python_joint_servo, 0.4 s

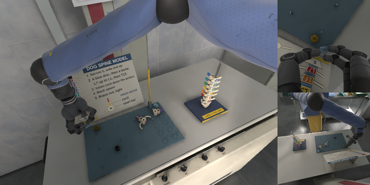R joints 107 -13 -118 73 -64 25 64, 769 293 50, 0 -1 -100, -39 92 0, 11, tips 0 -21 159, 15 19 161, -15 8 159. Torso joints 654. Base. Camera 264 183 616, 69 -27 -67, -44 -89 -9
arm.servo_j([1.864, -0.223, -2.063, 1.270, -1.118, 0.429, 1.114])
arm.gripper.move(0.011)
arm.move_thumb(0.000, -0.021, 0.159)
arm.move_index(0.015, 0.019, 0.161)
arm.move_middle(-0.015, 0.008, 0.159)
torso.move(0.654)
base.move(0.000, 0.000, 0.000)

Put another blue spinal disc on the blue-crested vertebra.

arm.servo_j([1.888, -0.157, -2.009, 1.347, -1.165, 0.409, 1.243])
arm.gripper.move(0.000)
arm.move_thumb(0.000, -0.018, 0.158)
arm.move_index(0.015, 0.014, 0.159)
